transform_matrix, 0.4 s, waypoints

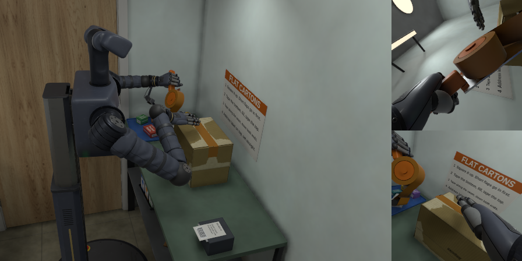R 405 158 265, 17 31 -94, 91 32 27, 29, tips 56 104 74, 27 144 97, 5 152 104, -18 145 98, -40 125 83. L 489 531 329, 97 -5 -22, -11 76 -64, 0, tips 15 -57 112, 20 -39 78, 5 -35 76, -8 -29 74, -19 -30 74. Base. Camera 71 -1348 1153, 23 83 -50, 97 -22 8
right matrix: -0.378 0.911 0.167 0.405 0.896 0.316 0.311 0.158 0.230 0.267 -0.936 0.265; gripper: 0.029; thumb: 0.056 0.104 0.074; index: 0.027 0.144 0.097; middle: 0.005 0.152 0.104; ring: -0.018 0.145 0.098; little: -0.040 0.125 0.083
left matrix: -0.199 -0.111 0.974 0.489 -0.651 0.758 -0.047 0.531 -0.732 -0.643 -0.223 0.329; gripper: 0.000; thumb: 0.015 -0.057 0.112; index: 0.020 -0.039 0.078; middle: 0.005 -0.035 0.076; ring: -0.008 -0.029 0.074; little: -0.019 -0.030 0.074
base: 0.000 0.000 0.000

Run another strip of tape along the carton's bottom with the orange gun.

right matrix: -0.265 0.964 0.026 0.419 0.868 0.227 0.442 0.131 0.420 0.140 -0.897 0.310; thumb: 0.057 0.104 0.074; index: 0.027 0.143 0.097; middle: 0.005 0.155 0.101; ring: -0.018 0.144 0.098
left matrix: -0.181 -0.479 0.859 0.462 -0.850 0.515 0.108 0.582 -0.494 -0.711 -0.501 0.284; thumb: 0.014 -0.075 0.100; index: 0.020 -0.036 0.071; middle: 0.006 -0.033 0.072; ring: -0.008 -0.029 0.069; little: -0.016 -0.028 0.069
